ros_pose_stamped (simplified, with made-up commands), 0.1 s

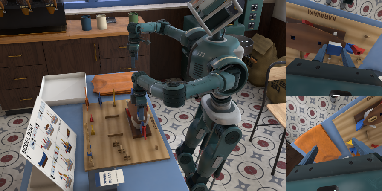R 400 -302 1115, 1 1 -100, 26 97 1, 110. L 425 82 989, 0 -1 -100, -4 100 -1, 48. Base. Camera 591 1295 1809, -13 -86 -50, -99 16 -1
right_pose: {position: {x: 0.4000, y: -0.3021, z: 1.1146}, orientation: {x: 0.132, y: 0.991, z: 0.004, w: 0.003}}
right_gripper: {position: 0.1100}
left_pose: {position: {x: 0.4249, y: 0.0816, z: 0.9893}, orientation: {x: 0.022, y: -1.000, z: 0.003, w: 0.002}}
left_gripper: {position: 0.0475}
base: {forward: 0.0000, left: 0.0000, turn_left: 0.000}

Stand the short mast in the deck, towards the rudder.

right_pose: {position: {x: 0.3999, y: -0.3021, z: 1.1146}, orientation: {x: 0.132, y: 0.991, z: 0.004, w: 0.003}}
left_pose: {position: {x: 0.4331, y: 0.0859, z: 1.0223}, orientation: {x: 0.022, y: -1.000, z: 0.004, w: -0.002}}
base: {forward: -0.0002, left: -0.0002, turn_left: 0.000}
